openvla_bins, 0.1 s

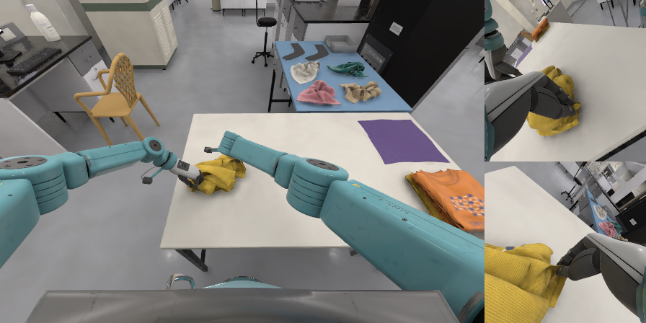R -14 -12 757, 0 62 79, 31 -75 58, 0, tips 15 40 125, 21 51 126, 5 48 126. L -193 95 720, 0 62 79, -100 0 0, 0, tips 15 -37 126, 22 -50 125, 4 -51 125. Base. Head 0 52. Camera 1447, 0 -62 -79

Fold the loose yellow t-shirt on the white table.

128 128 128 128 128 128 0 128 128 128 128 128 128 128 128 128 128 128 128 128 128 128 0 130 117 124 127 135 125 128 132 126 128 128 128 128 128
